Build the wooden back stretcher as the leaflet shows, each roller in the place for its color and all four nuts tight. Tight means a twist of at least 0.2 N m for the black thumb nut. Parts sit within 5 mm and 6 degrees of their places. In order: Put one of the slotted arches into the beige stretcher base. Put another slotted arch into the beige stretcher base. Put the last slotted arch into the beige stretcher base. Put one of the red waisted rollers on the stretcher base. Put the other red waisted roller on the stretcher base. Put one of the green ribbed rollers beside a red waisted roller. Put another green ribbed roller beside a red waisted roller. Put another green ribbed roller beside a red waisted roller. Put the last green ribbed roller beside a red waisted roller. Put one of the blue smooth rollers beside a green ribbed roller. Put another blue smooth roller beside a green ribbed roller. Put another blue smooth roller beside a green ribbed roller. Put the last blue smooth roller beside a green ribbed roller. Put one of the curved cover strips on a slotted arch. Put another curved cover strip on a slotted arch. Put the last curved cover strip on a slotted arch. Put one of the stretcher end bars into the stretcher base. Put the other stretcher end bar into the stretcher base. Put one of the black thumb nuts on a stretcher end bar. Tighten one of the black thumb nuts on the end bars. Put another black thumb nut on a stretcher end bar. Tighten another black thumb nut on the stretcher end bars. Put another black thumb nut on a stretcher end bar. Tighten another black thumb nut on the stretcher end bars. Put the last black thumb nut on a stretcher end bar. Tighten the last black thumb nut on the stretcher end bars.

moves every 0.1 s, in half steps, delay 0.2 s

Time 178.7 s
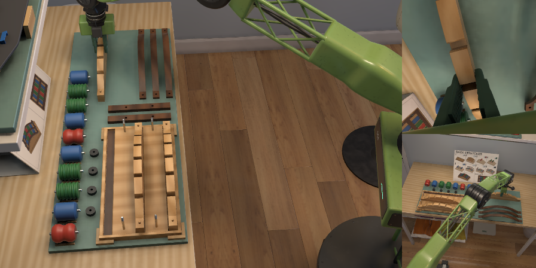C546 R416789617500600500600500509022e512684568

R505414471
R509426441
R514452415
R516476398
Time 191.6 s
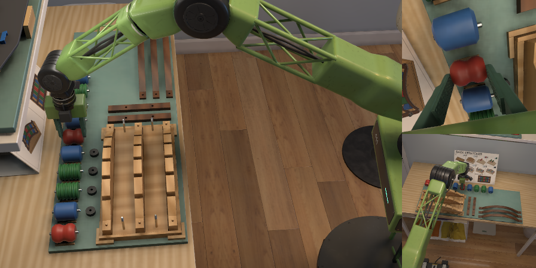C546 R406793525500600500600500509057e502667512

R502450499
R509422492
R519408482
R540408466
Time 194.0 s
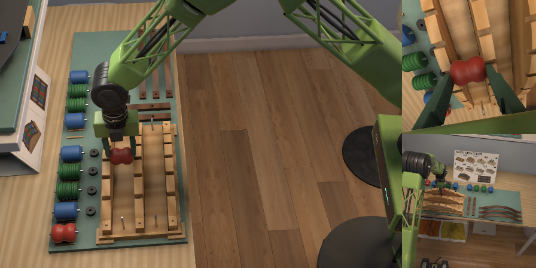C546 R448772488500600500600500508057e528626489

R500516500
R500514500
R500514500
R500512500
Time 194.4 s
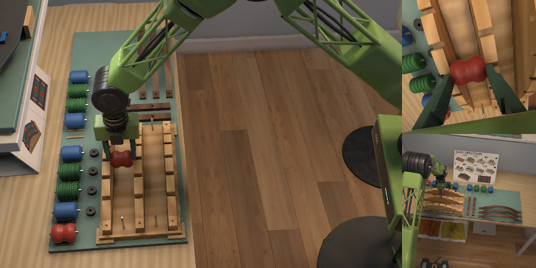C546 R448776488500600500600500508057e526628489

hold
hold
R500502500
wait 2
R500502500500500500510
R500502500500500500509
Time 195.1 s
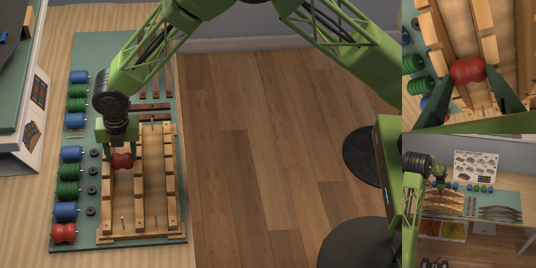C546 R448777488500600500600500508057e526629489

hold
hold
hold
hold
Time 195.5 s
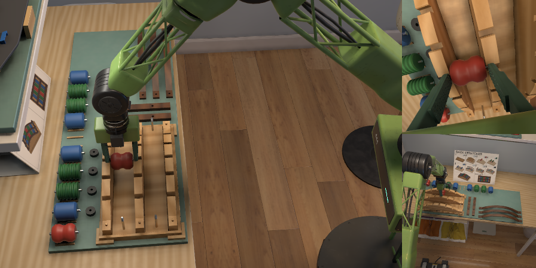C546 R448777488500600500600500508066e526629489

hold
hold
R500478500
R498454497
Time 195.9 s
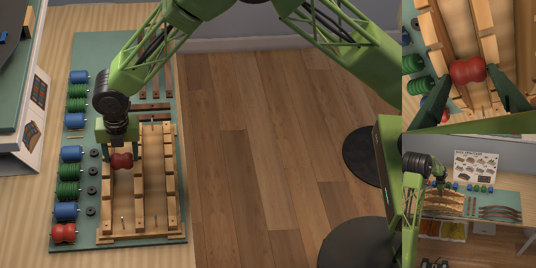C546 R448777488500600500600500508066e526629489

R484444477
R465452452
R451472432
R447490425
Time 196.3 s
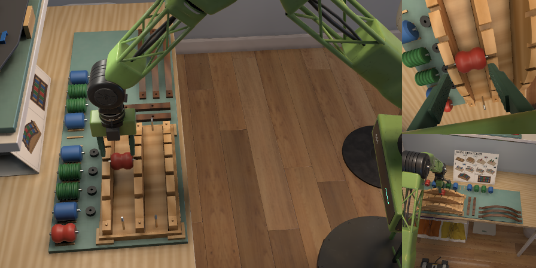C546 R444767482500600500600500508066e529625486

R444502422
R444502422
R443504420
R444510422
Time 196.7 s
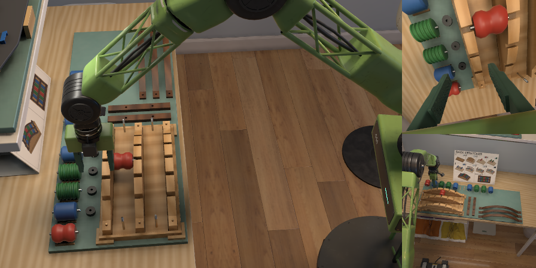C546 R432766465501600500600499508066e523633476

R445520423
R448530427499498503500
R453546435
R463556450
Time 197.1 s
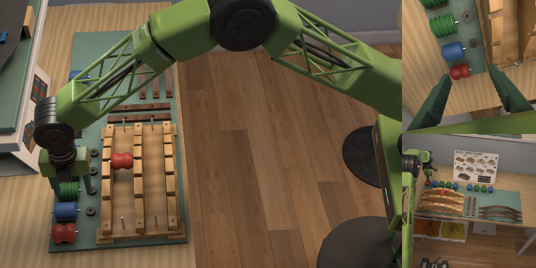C546 R419770448500600500600500509066e516645466

R477560470500500500500
R490554485
R495530496
R499510498
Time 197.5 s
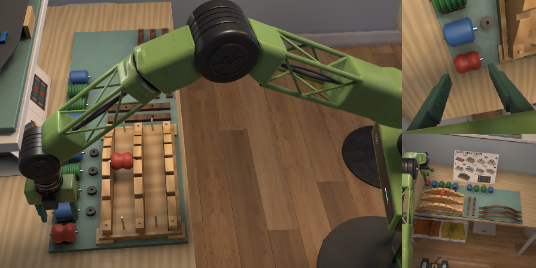C546 R414781441500600501600500509066e510655461

hold
hold
R501524502500500500506
R500546500500498500500
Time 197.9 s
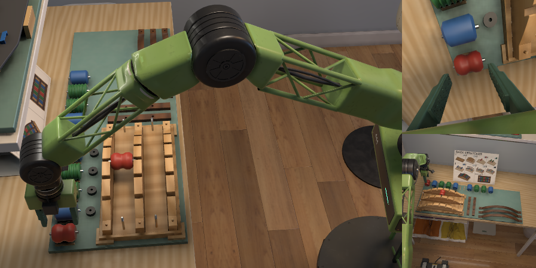C546 R414783440500600500600500509066e509657460

R499550498
R500534500
R501516502
R500506500
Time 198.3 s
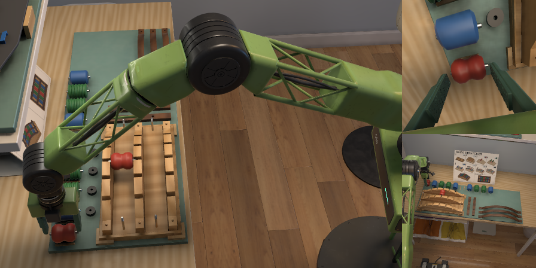C546 R414792440500600501600500510072e507662460

hold
hold
R500500500500500500475
hold
hold
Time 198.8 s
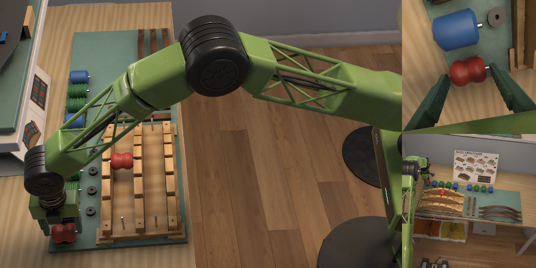C546 R414793440500600500600500510072e506663459

hold
hold
hold
hold
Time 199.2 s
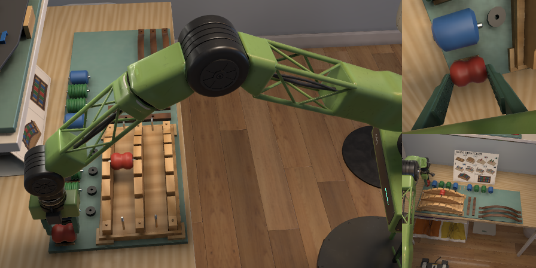C546 R414793440500600500600500510057e506663459

hold
R500476500
R501450502
R508422509
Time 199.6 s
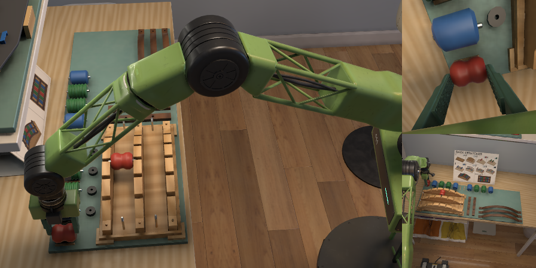C546 R414793440500600501600500510057e507662460

R518412516
R535412530
R549426544
R560444556
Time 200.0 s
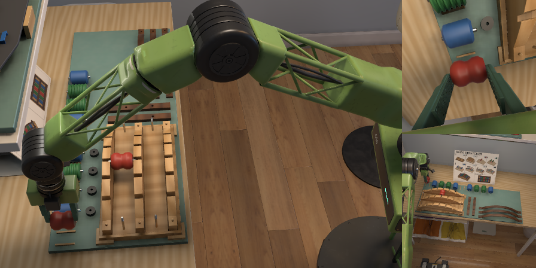C546 R416778442500600500600500510057e511653461

R569458562
R574470566
R575478567
R575488567
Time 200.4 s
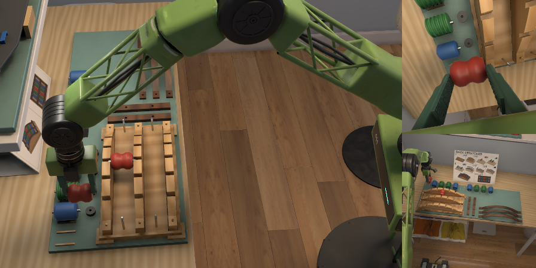C546 R428765454499600500600501510057e522635469

R576494569
R576496569
R576498569
R575500567
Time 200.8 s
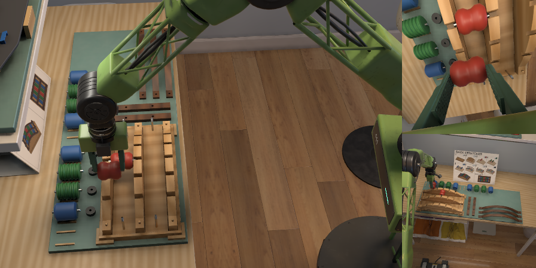C546 R448762471500600500600500510057e534620480

R574504566
R563522557500502500500
R548542545
R526548524
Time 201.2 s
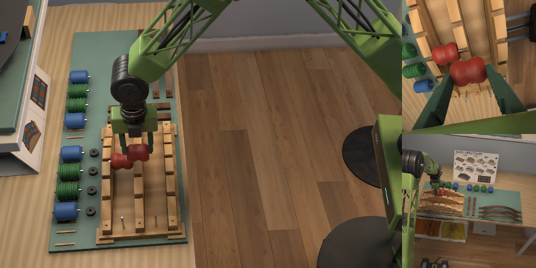C546 R464763485499600500600501510057e541613489

R507538507
R500522500
hold
hold
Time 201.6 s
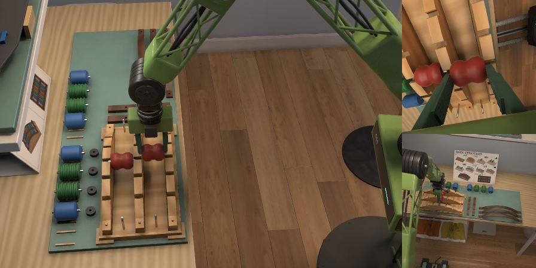C546 R469771490500600500600500509057e538615490

hold
R500506500
R500512500
R500516500
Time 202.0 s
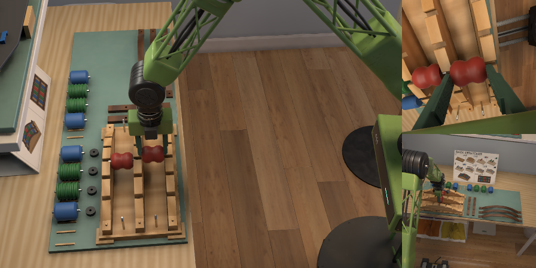C546 R469772490500600500600500509057e537616490

R500516500
R500516500
R500516500
hold
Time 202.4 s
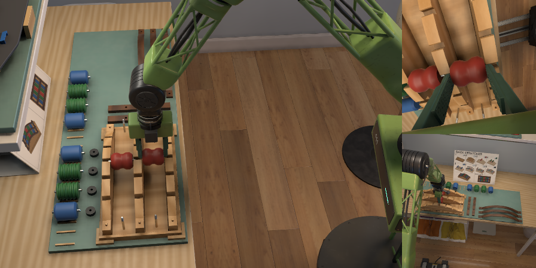C546 R469775490500600500600500509057e536617490

hold
hold
R500500500500500500510
R500500500500500500509
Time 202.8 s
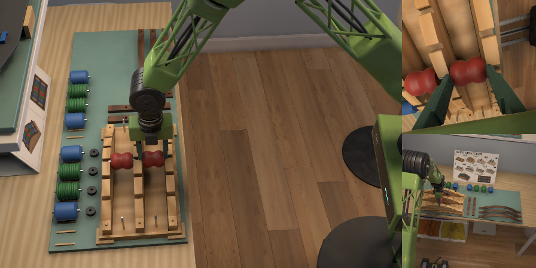C546 R469777490500600500600500509057e535619490

hold
hold
hold
hold
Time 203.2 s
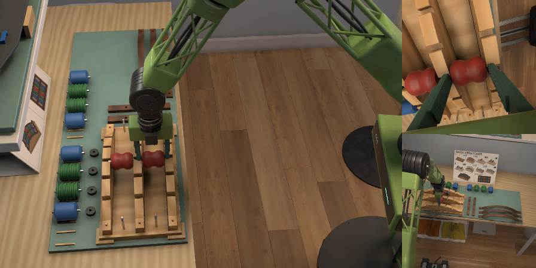C546 R469777490500600500600500509066e535619490

R500478500
R498454504
R481444525
R459452550
R445472569
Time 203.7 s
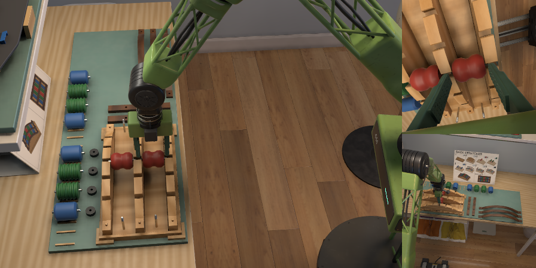C546 R469772490499600500600500509066e538616491

R439490578
R434500581
R436502580
R436500580500500500500
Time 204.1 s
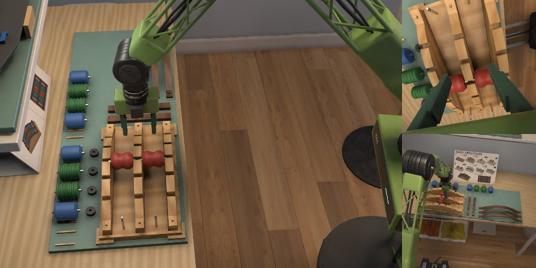C546 R456765506500600500600500509066e535619502

R434502581
R435502583
R436500580
R436500580
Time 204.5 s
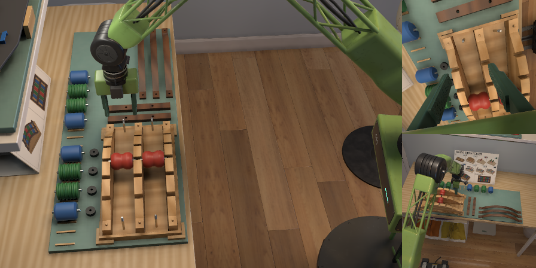C546 R443765522500600500600500509066e529626510

R436502580
R436502580
R437500582
R437504582
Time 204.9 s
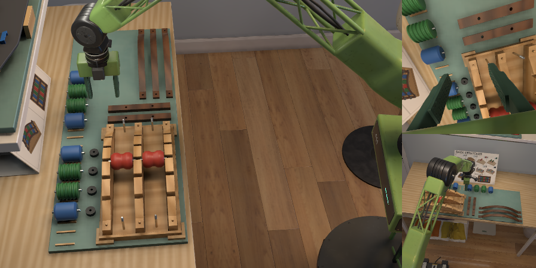C546 R429765540501600500600499509066e522637520

R436508580
R436516577
R438526576
R445544569
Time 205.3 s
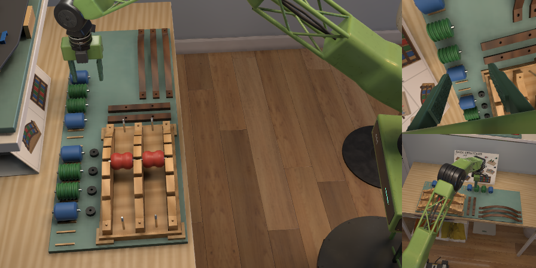C546 R413766561501600500600499509066e512656533

R456560556
R472564536
R485558517
R493534505
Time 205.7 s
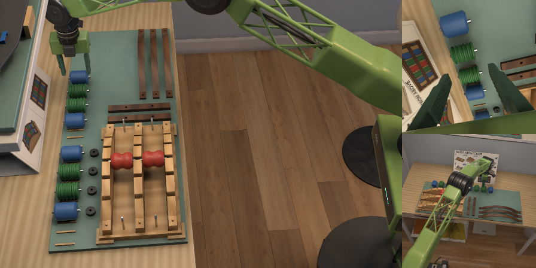C546 R402777575501600500600499509066e505676541

hold
hold
hold
hold
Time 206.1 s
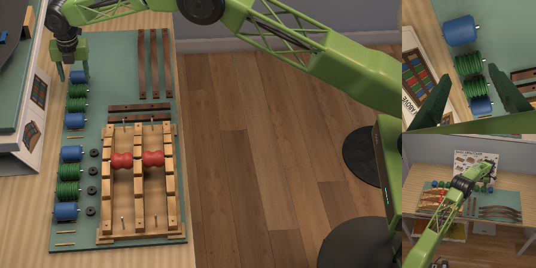C546 R401783576500600500600500509066e504679542

R499524498500500500506
R499548498
R500552500
R502534499
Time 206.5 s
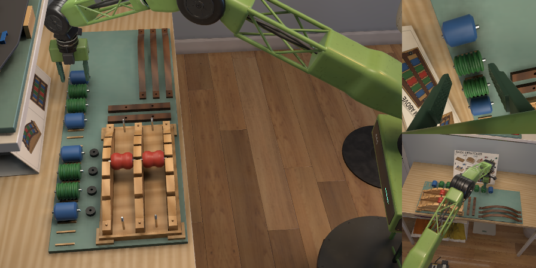C546 R401786576500600500600500509072e503682542

R500514500
hold
R500500500
hold
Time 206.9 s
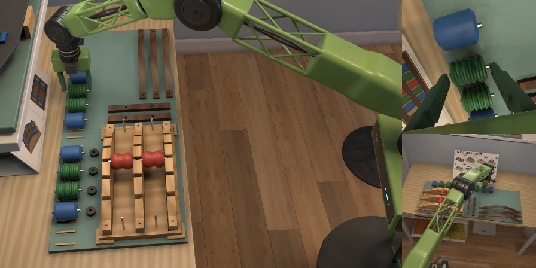C546 R401793576500600500600500509072e502684543

R500500500500500500475
hold
R500500500
hold
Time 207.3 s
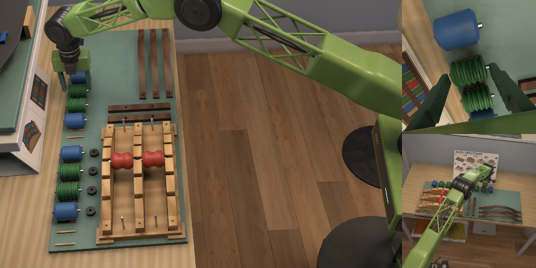C546 R401793576500600500600500509059e502684543

hold
hold
hold
hold
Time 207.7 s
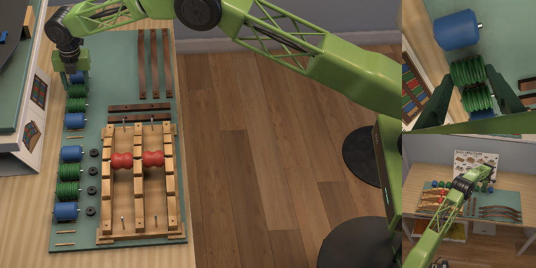C546 R401793576500600500600500509057e502684543

R500478500
R502452499
R509422492
R516410482497500499500
R533414463
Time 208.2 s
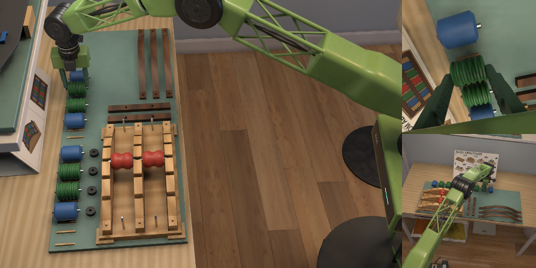C546 R401786575500600500600500509057e504677541

R546430450
R557446437497500499500
R566460433
R570474428496500498500
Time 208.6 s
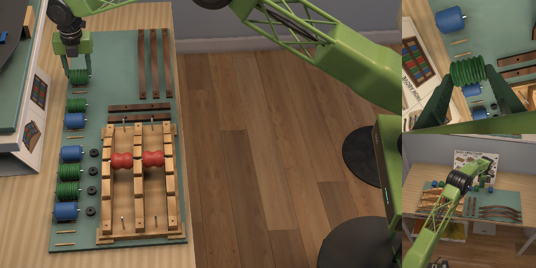C546 R408770568500600499600500509057e510662537

R569480424496500498500
R569490427496500498500
R570494426496500498500
R570498426496500498500
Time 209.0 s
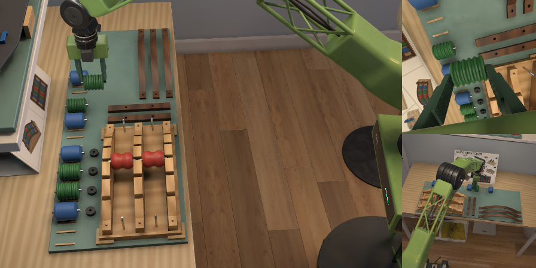C546 R424763550500600496600500509057e522639526

R572500424496500498500
R572498424
R569498424497500499500
R569498424496500498500
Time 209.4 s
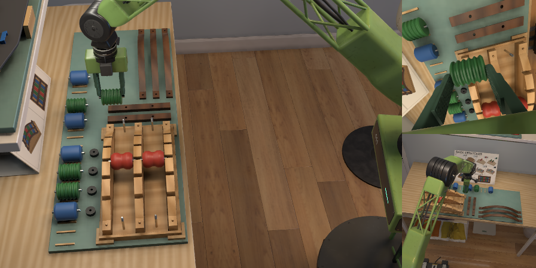C546 R438763535501600494600500509057e528629520

R570500426496500498500
R570500426497500499500
R569504427497500499500
R557522437497500499500
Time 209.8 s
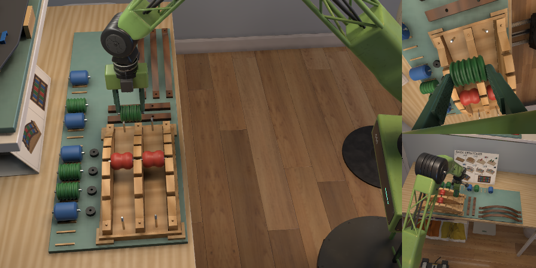C546 R456763516501600492600500509057e538617508

R543542454
R523546477497500499500
R507538493
R500522500
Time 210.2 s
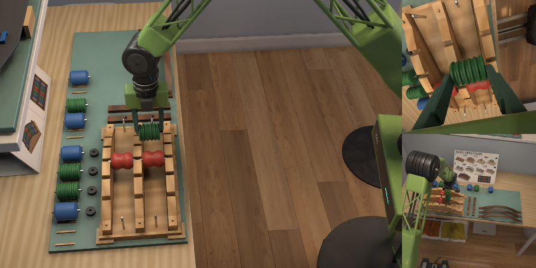C546 R467768505501600491600500509057e539615503

hold
hold
R500500500
R500502500
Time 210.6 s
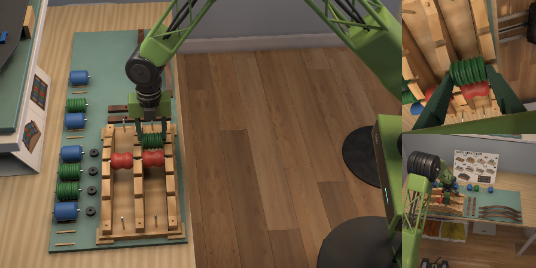C546 R468773504501599490600500509057e536618503

R500506500500498500500
R500512500
R500516500
R500516500
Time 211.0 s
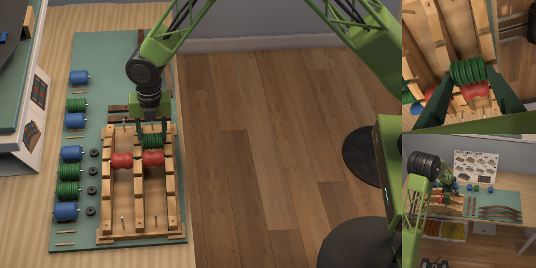C546 R468774504501599490600500510057e536618503

R500516500
R500514500
R500508500
hold
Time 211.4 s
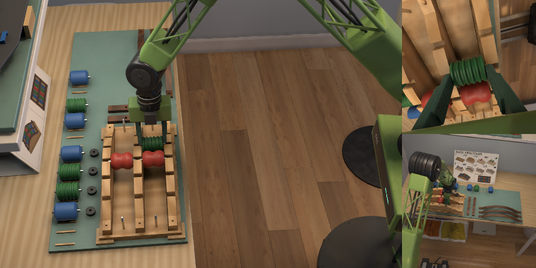C546 R468778504501599490600500510057e533621504

hold
R500502500500500500510
R500502500500500500509
hold
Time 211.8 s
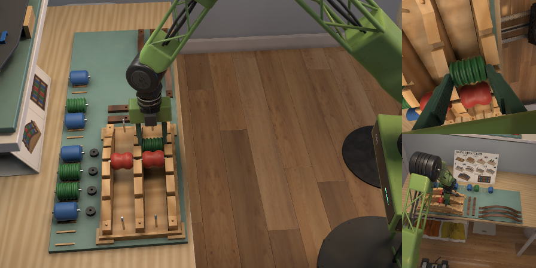C546 R468778504501599490600500510057e533621504

hold
R500500500
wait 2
R500476500
R497454502
